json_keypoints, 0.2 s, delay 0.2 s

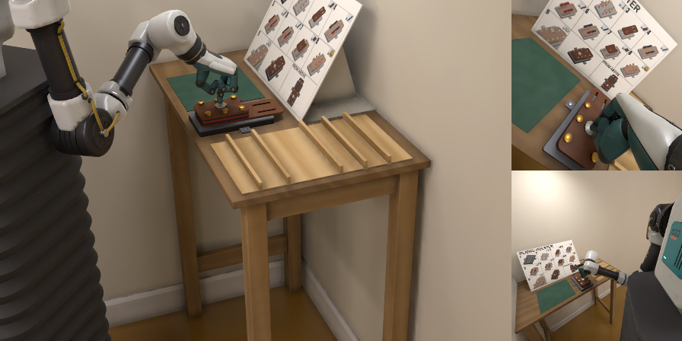R 413 -323 58, 1 0 -100, 75 -66 1, 0, tips 21 44 80, 17 47 124, 6 44 74, -10 40 66, -22 39 60. Base. Camera -1104 -1148 851, 78 38 -50, 42 -91 -4
{"arm": {"points": [411.6, -322.6, 178.0, 405.8, -316.5, 57.9, 420.8, -329.7, 58.1], "thumb": [20.9, 43.6, 80.4], "index": [17.4, 46.7, 124.0], "middle": [5.9, 43.7, 74.3], "ring": [-9.9, 40.0, 66.5], "little": [-22.0, 38.6, 59.8]}, "base": [0.0, 0.0, 0.000]}

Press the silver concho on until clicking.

{"arm": {"points": [411.3, -321.8, 229.9, 403.7, -315.3, 109.9, 418.8, -328.5, 109.9], "thumb": [21.4, 44.9, 80.7], "index": [16.7, 47.7, 124.7], "middle": [6.0, 43.8, 74.4], "ring": [-9.9, 40.0, 66.3], "little": [-22.1, 38.6, 60.1]}, "base": [-0.1, 0.0, 0.000]}
